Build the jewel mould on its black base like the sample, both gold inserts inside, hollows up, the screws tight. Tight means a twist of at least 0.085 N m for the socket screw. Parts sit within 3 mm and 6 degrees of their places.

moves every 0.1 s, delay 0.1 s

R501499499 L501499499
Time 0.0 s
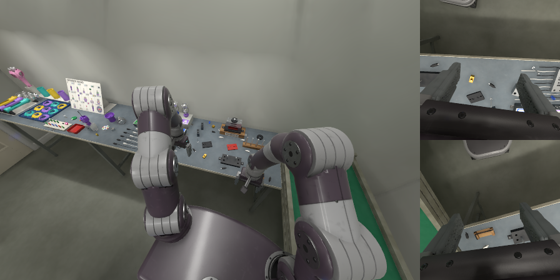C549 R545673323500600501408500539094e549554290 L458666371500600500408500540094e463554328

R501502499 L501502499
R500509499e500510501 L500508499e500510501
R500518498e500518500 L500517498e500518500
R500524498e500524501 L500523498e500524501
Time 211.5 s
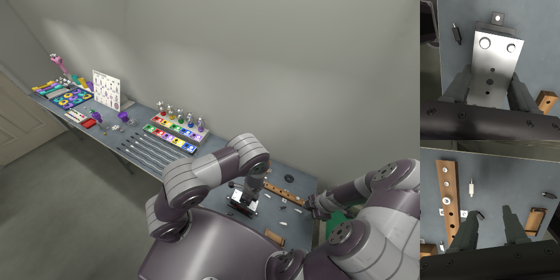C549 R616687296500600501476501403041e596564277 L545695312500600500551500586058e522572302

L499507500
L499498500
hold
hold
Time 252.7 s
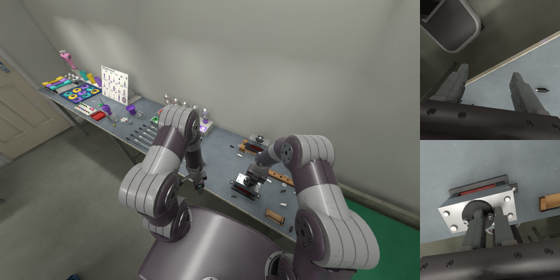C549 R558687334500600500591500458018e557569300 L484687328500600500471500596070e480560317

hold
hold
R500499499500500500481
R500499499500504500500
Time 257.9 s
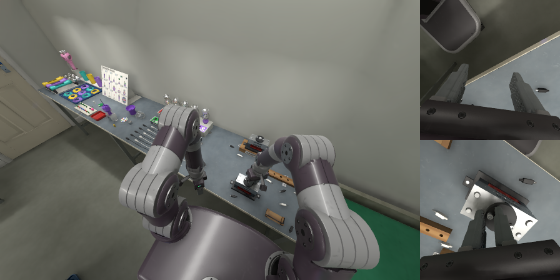C549 R558687334500600500408500461018e557569300 L484687328500600500471500596070e480560317

R500499499500440501500
R500499499500440501500
R500499499500441500500
R500499499500440500500
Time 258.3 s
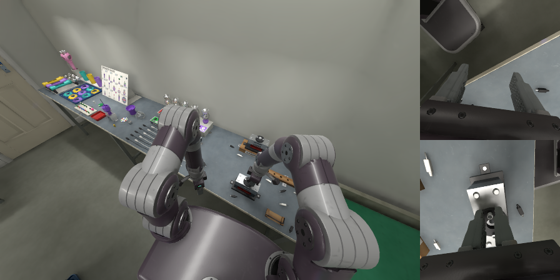C549 R558687334500600500470500405018e557569300 L484687328500600500471500596070e480560317

R500499499500440500500
R500499499500441501500
R500499499500440501500
R500500499500440501500
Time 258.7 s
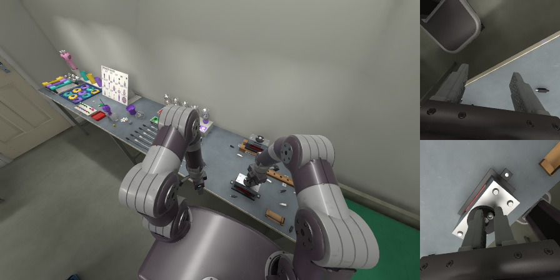C549 R558687334500600499552500415018e557569300 L484687328500600500471500596070e481560317

R500500499501444500500
R500499499501464500500
hold
hold
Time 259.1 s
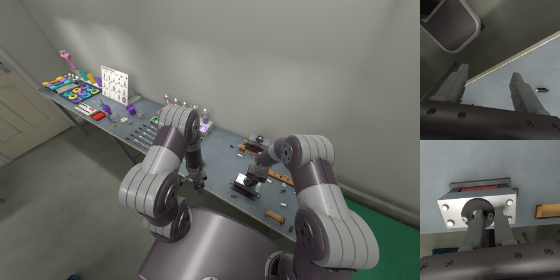C549 R558687334500600500593500463018e557569300 L484687328500600500471500596070e480560317

hold
R500499499500524500482
R500499499500548500500
R500499499500559500500
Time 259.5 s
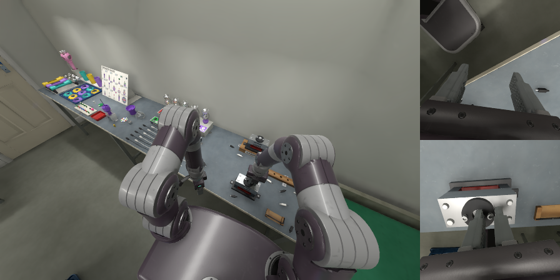C549 R558687334500600500588500453017e557569300 L484687328500600500471500596070e480560317

R500499499500560499500
R500499499500560499500
R500499499500560500500
R500499499500560500500
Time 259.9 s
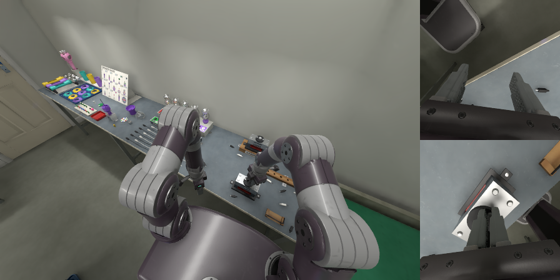C549 R558687334500600500511500401008e557569300 L484687328500600500471500596070e480560317

R500499499500560500500
R500499499500560499500
R500499499500559499500
R500499499500560500500
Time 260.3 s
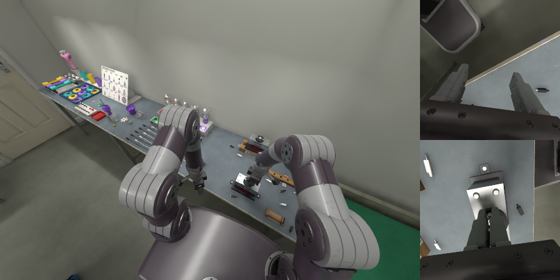C549 R558687334500600500432500427008e557569300 L484687328500600500471500596070e480560317

R500499499500560500500
R500499499500560500500
R500499499500559499500
R500499499500560499500
